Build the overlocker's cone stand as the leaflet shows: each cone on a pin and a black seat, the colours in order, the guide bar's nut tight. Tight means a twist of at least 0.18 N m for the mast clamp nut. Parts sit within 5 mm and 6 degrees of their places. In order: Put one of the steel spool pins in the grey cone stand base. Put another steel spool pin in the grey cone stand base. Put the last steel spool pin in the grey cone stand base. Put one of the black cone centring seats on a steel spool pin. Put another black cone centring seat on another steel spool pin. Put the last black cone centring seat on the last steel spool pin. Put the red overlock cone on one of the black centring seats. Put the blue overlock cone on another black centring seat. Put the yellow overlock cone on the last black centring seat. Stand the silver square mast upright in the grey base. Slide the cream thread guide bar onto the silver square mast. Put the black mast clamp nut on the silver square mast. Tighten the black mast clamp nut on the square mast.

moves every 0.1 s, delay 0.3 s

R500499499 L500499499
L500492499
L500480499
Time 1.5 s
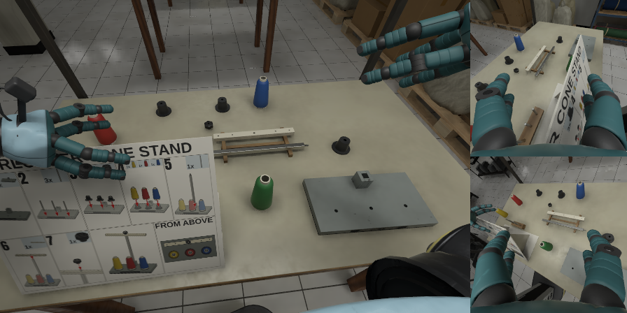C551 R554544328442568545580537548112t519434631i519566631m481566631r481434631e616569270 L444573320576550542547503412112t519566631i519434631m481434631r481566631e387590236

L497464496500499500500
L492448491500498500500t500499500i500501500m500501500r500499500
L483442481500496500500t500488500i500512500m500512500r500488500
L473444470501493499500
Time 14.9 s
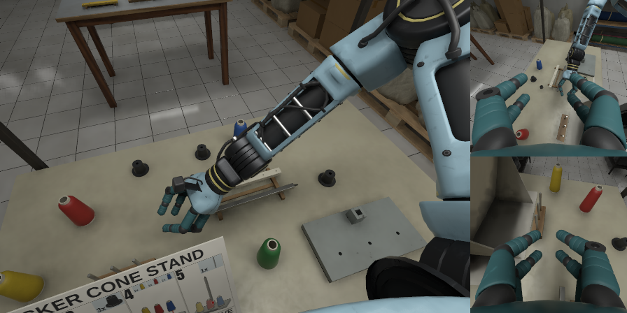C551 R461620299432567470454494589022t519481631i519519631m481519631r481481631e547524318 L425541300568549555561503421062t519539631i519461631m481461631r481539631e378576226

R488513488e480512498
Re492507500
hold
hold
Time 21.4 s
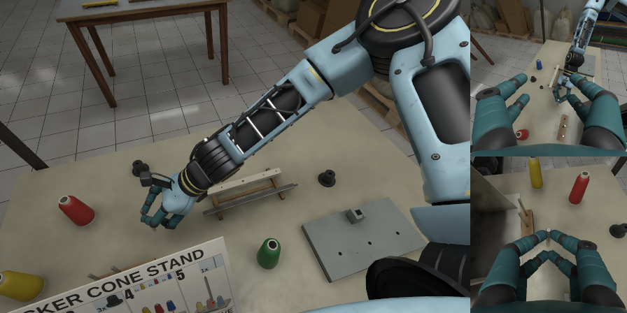C551 R455617309431571491487500599002t519491631i519509631m481505630r481494630e553530321 L425541300568549555561503421062t519539631i519461631m481461631r481539631e378576226

R538483520500524501500e555525493
R538487512500521500500e549524491
R535491507501517500500e541522490
R524495503e527515492
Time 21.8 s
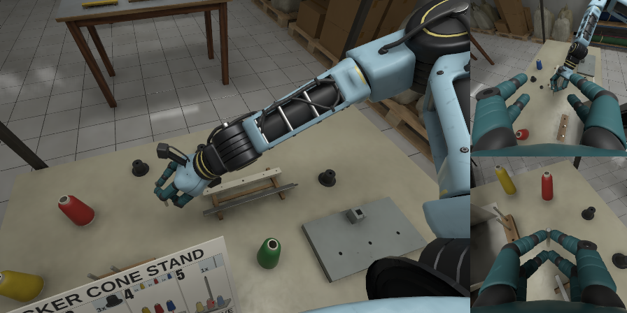C551 R465610319431571512517501598002t519491631i519509631m481505630r481494630e569536320 L425541300568549555561503421062t519539631i519461631m481461631r481539631e377576226

hold
R504499499500502500500
hold
hold
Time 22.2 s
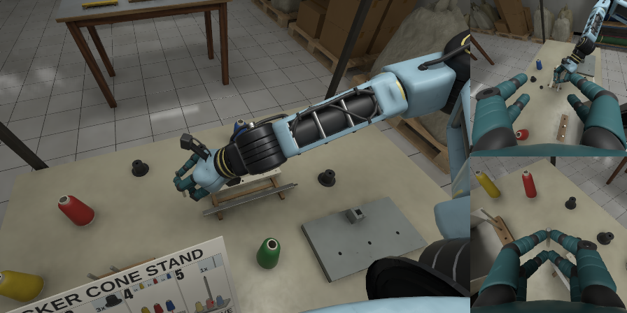C551 R472608321432571520529500596002t519491631i519509631m481505630r481494630e580541317 L425541300568549555561503421062t519539631i519461631m481461631r481539631e377576226

R501499499
hold
Re505517499
Re510534498
R501500499e513546496 Le501501502
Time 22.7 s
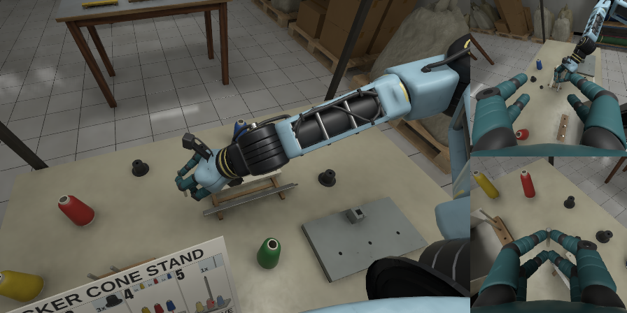C551 R472608321433571521529500596002t519491631i519509631m481505630r481494630e580542317 L425541300568549555561503421062t519539631i519461631m481461631r481539631e377575226

Re511549494
Re510551491
Re508553488
Re505553486
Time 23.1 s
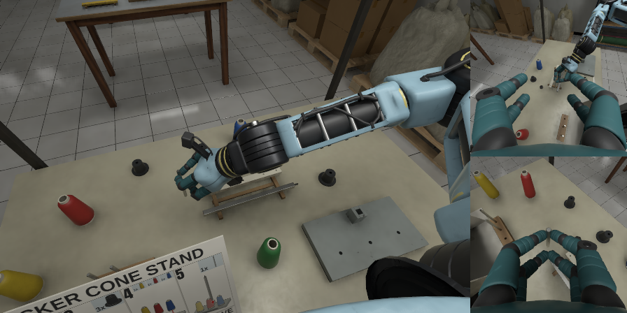C551 R472607321433571520529500596002t519491631i519509631m481505630r481494630e584552317 L425540300568549555561503421062t519539631i519461631m481461631r481539631e377575226

Re502552484
Re499552482
Re495554478
Re492555475
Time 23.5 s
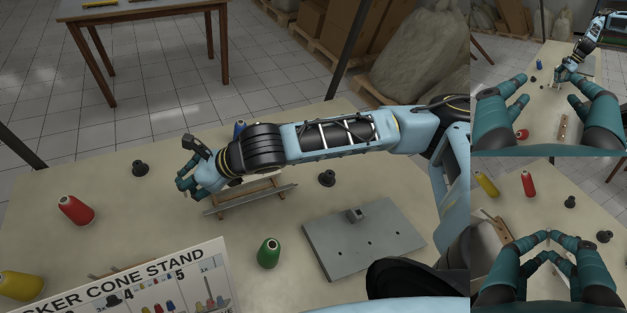C551 R472608321433571520529500596002t519491631i519509631m481505630r481494630e586569313 L425541300568549555561503421062t519539631i519461631m481461631r481539631e377576226

Re487557471
Re482558466
Re475559461
Re468558456
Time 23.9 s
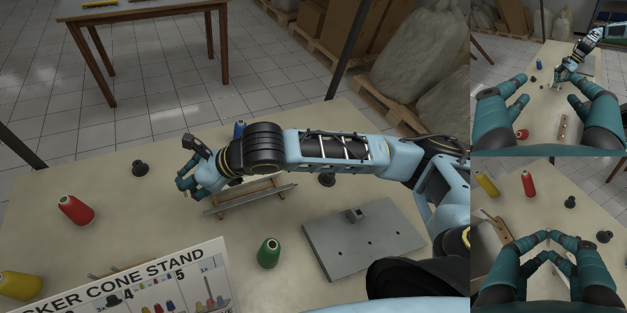C551 R472608321433571520529500596002t519491631i519509631m481505630r481494630e584586306 L425541300568549555561503421062t519539631i519461631m481461631r481539631e377576226

R500500499e460556451
Re453551446
Re450543446
R501500499e461528460
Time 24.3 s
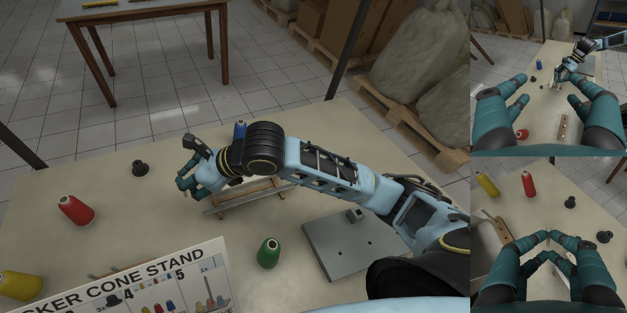C551 R472608321433571520528500596002t519491631i519509631m481505630r481494630e575604293 L425541300568549555561503421062t519539631i519461631m481461631r481539631e377576226

Re476515477
hold
hold
hold
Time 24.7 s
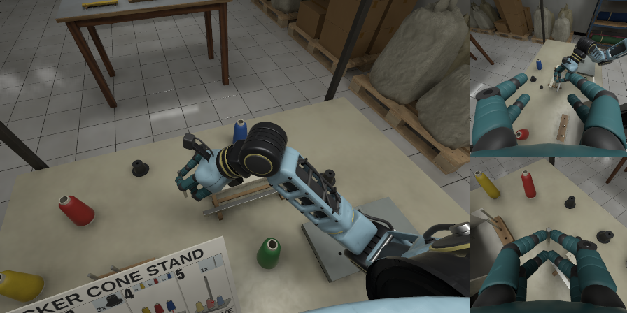C551 R473609321433571520529501596002t519491631i519509631m481505630r481494630e563615280 L425541300568549555561503421062t519539631i519461631m481461631r481539631e378576226

hold
hold
R511500503
R523502508
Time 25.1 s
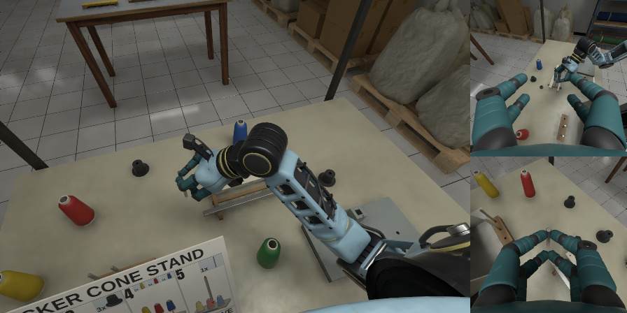C551 R472608321433571520529500596002t519491631i519509631m481505630r481494630e562615279 L425541300568549555561503421062t519539631i519461631m481461631r481539631e378576226

R540505514
R552508518
R561509521500501500500
R565510523
R567510523
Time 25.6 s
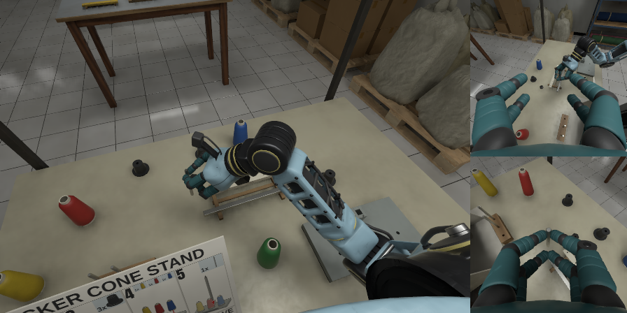C551 R480609324433571520529500596002t519491631i519509631m481505630r481494630e570614276 L425541300568549555561503421062t519539631i519461631m481461631r481539631e378576226

R567511523
R568511519
R570511514500501500500e526490472
R571511505e522491465
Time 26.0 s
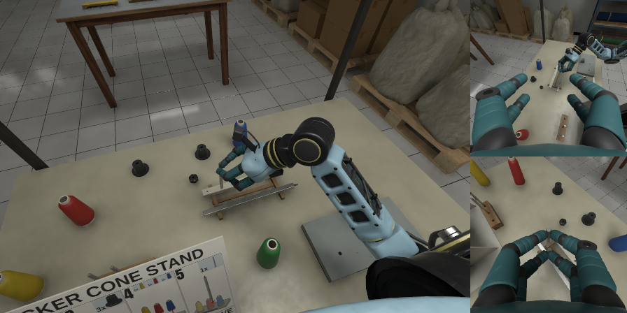C551 R499613331433571521530500595002t519491631i519509631m481505630r481494630e583611270 L425541300568549555561503421062t519539631i519461631m481461631r481539631e377576226

R570512496
R568513485500501499500
R565513475
R561513464500501499500
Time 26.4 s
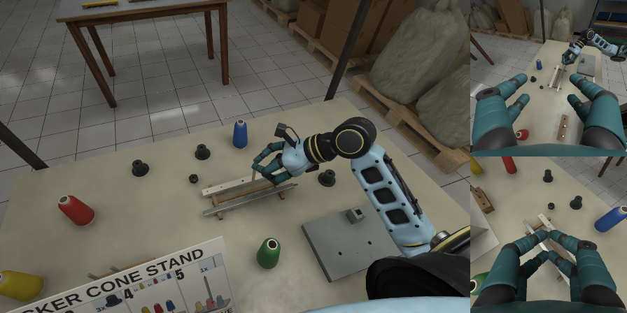C551 R521616335432570521530501595002t519491631i519509631m481505630r481494630e590608259 L425541300568549555561503421062t519539631i519461631m481461631r481539631e377576226

R556512456500501499500
R552512450
R549511447500501499500
R548511445
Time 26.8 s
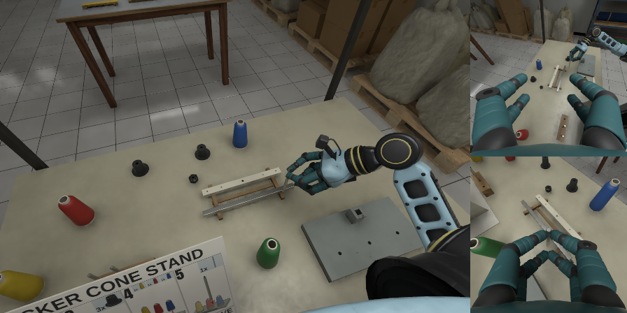C551 R543620326433570522531500595002t519491631i519509631m481505630r481494630e592605241 L425541300568549555561503421062t519539631i519461631m481461631r481539631e377576226

R547511445
R545513447
R541515451
R531520463
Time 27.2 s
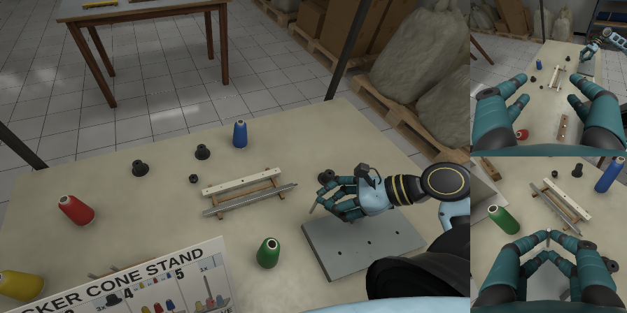C551 R556623312433570523532499595002t519491631i519509631m481505630r481494630e587599222 L425541300568549555561503421062t519539631i519461631m481461631r481539631e377576227

R519523476
R509519488499500500500
hold
R502505498
